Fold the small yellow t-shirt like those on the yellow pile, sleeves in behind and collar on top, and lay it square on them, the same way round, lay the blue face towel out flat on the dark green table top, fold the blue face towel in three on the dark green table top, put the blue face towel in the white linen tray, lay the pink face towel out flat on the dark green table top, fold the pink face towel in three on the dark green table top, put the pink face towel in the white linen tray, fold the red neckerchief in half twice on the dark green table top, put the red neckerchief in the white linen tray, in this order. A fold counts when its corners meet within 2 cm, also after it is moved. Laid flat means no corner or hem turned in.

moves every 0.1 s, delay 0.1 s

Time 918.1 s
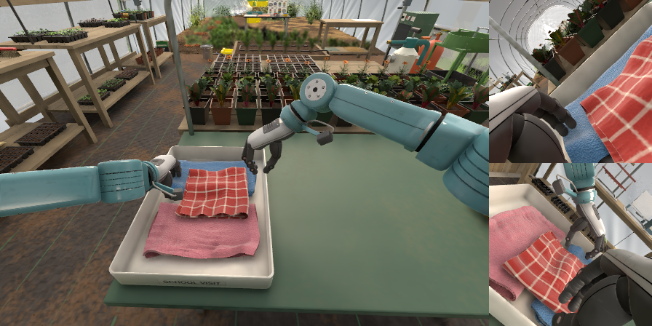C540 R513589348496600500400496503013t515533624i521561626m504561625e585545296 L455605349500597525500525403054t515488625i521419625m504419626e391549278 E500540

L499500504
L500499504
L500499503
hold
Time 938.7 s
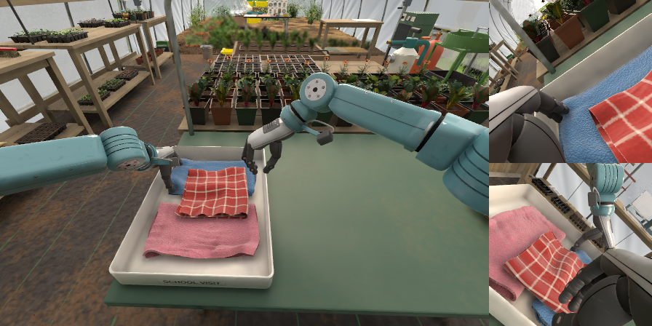C540 R513589348496600500400496503013t515533624i521561626m504561625e585545296 L453607358513599505508504400089t514495624i522390622m504392625e395547282 E500540

hold
L500502500498500500500
L500501501497500500500
L500500502495500500500
L500499502494500499500
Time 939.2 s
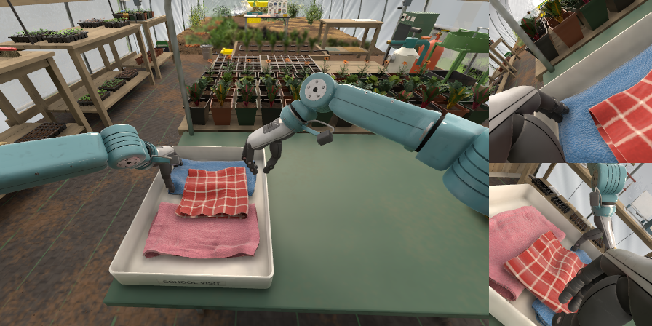C540 R513589348496600500400496503013t515533624i521561626m504561625e585545296 L453607358513599502508501400090t513496624i522390622m504391625e396547282 E500540

L500498502493500499500
L500497501494500500500
L500495500496501502500
L501493499499501503500
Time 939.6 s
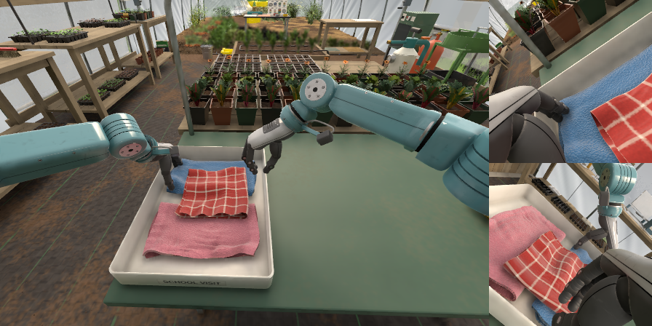C540 R513589348496600500400496503013t515533624i521561626m504561625e585545296 L453606358513599495508493401091t513496624i522390622m504391625e397546283 E500540

L502494498501502503500
L502496499
L500499500
hold
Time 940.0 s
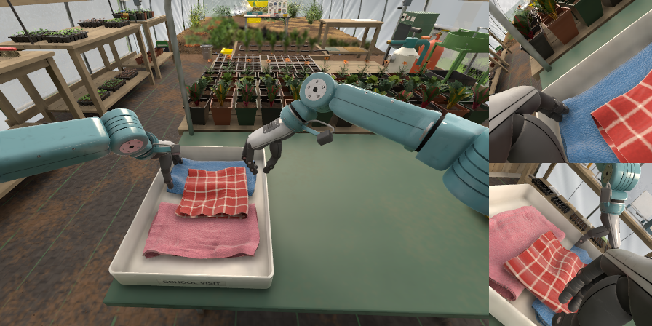C540 R513589348496600500400496503013t515533624i521561626m504561625e585545296 L453603358510599495506494400091t513496624i522390622m504390625e398544284 E500540

R500500500 L500500500
L500497500500501501500
L501494500501501502500
L502491499502502503500
L503488498502502503500
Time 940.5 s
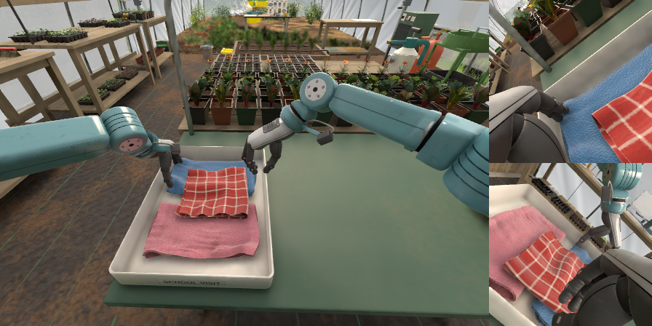C540 R513589347496600500400496503013t515533624i521561626m504561625e585545296 L453602358508600495505495400091t513496624i522390622m504390625e398544284 E500540

L505487496503502503500
L507488495504502503500
L508489494504502503500
L509490493503502502500
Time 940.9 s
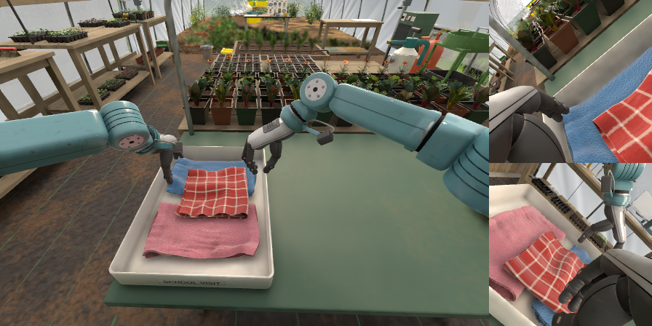C540 R513589348496600500400496503013t515533624i521561626m504561625e585545296 L455597356504600500503500400091t513496624i522390622m504390625e398541284 E500540

L509491493502501502500
L508492494502501502500
L508494495502501501500
L506495496
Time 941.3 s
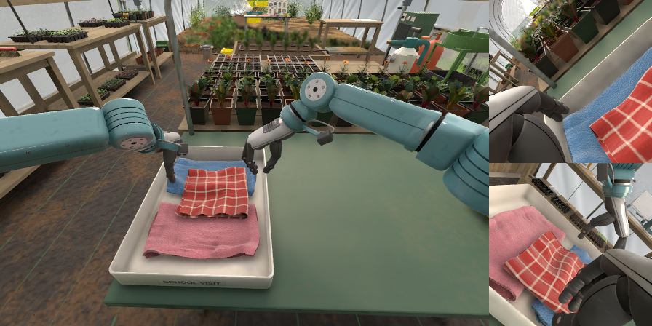C540 R513589348496600500400496503013t515533624i521561626m504561625e585545296 L458593354500600504501504400091t513496624i522390622m504390625e398540284 E500540

L503497498501500500500
hold
hold
Lt501497500i500501500m500503500
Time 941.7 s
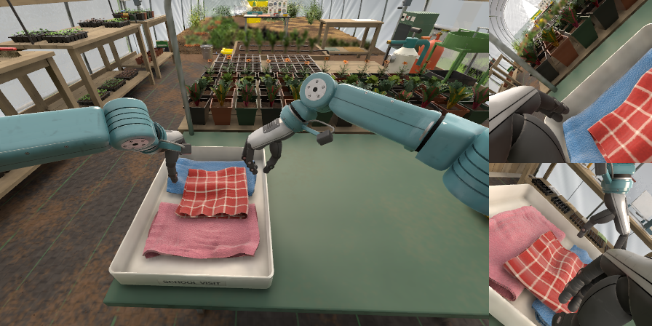C540 R513589347496600500400496503013t515533624i521561626m504561625e585545296 L460592353500600506500506400091t513496624i522390622m504390625e399539284 E500540

Lt500501500i500503501m500516502
Lt500501500i500504501m500517502
Lm500515500
Li500498499m500509499
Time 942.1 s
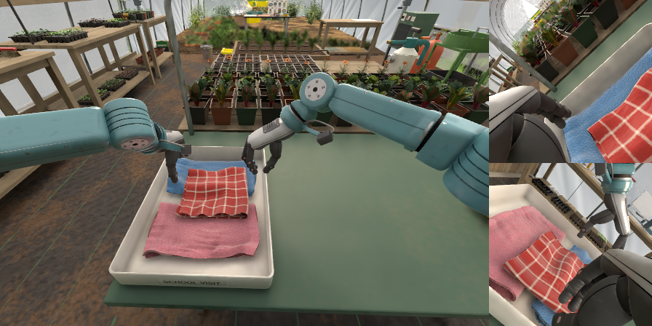C540 R513589347496600500400496503013t515533624i521561626m504561625e585545296 L460592353500600505500505400080t513496624i521397625m504405627e399539284 E500540

hold
hold
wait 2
L498502499
L495504499501500500500
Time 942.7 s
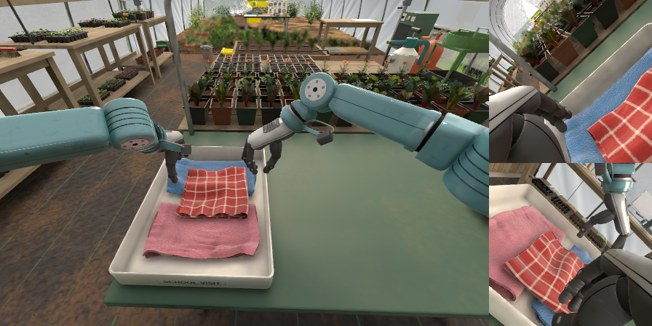C540 R513589348496600500400496503013t515533624i521561626m504561625e585545296 L460592353500600505500505400077t513497624i521398626m504412626e399539284 E500540

L492507499503500500500
L491508500504500501500
L490509500504500501500
L491510499504500500500
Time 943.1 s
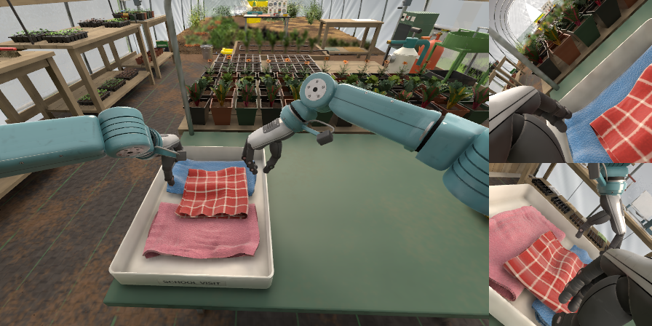C540 R513589348496600500400496503013t515533624i521561626m504561625e585545296 L457594353500600509500509400077t513497624i521398626m504412626e396541282 E500540

L492511498505500500500e493504494
L494512498506500500500
L496512499506500500500
L497512498506500500500
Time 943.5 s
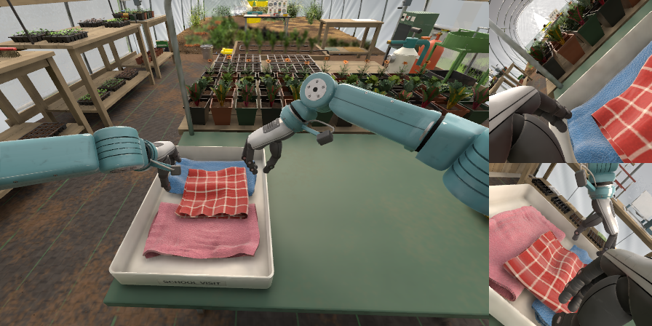C540 R513589348496600500400496503013t515533624i521561626m504561625e585545296 L454599352499599516500516401077t513497624i521398626m504412626e393543280 E500540

L498511499
L499510500502500500500
L500508501
L500506501
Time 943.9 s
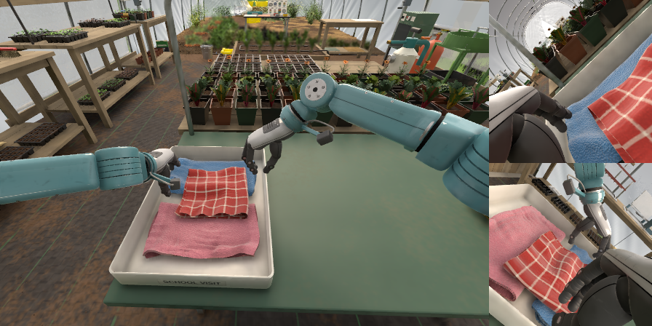C540 R513589348496600500400496503013t515533624i521561626m504561625e585545296 L453603352500597522500522403077t513497624i521398626m504412626e392547279 E500540

L500503501
hold
hold
L500500501
L500501502
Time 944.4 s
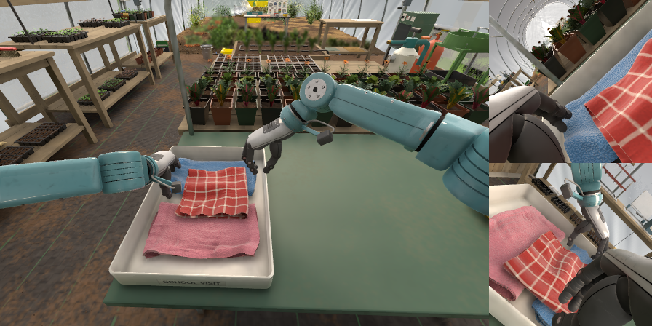C540 R513589348496600500400496503013t515533624i521561626m504561625e585545296 L453605352499597522500522403077t513497624i521398626m504412626e392548279 E500540

L500501503
L500500504
L501500504
L501500504
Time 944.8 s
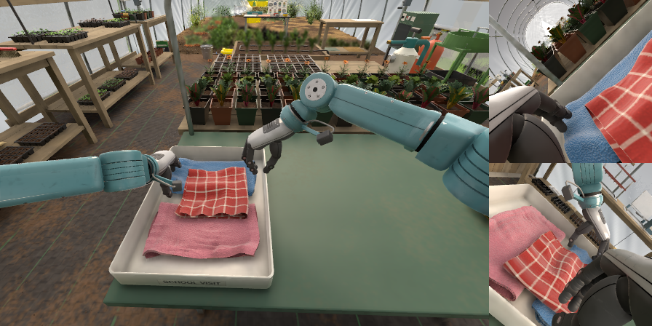C540 R513589348496600500400496503013t515533624i521561626m504561625e585545296 L453605354499597522500522403077t513497624i521398625m504412626e393548279 E500540

L500500504
L500500504500500499500
L500500504
L500500503
